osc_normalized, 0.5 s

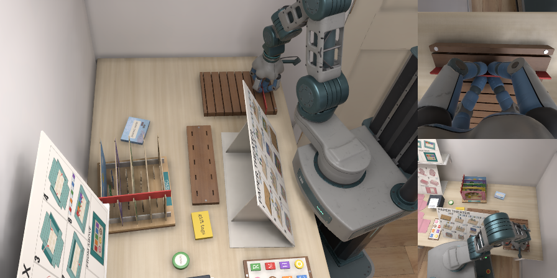R 76 -438 842, -2 -7 -100, 89 45 -5, 9, tips 0 -14 158, 14 0 158, 0 14 158, -14 0 158. Base. Camera 776 471 2017, -29 -52 -80, -91 40 7

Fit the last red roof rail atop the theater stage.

[0.004, 0.001, 0.072, 0.000, 0.000, 0.000, 1.00, 0.000, 0.102, -0.072, -0.159, 0.000, -0.119, 0.000, -0.172, -0.124, 0.165, 0.000, -0.120, 0.000, 0.000, 0.000]
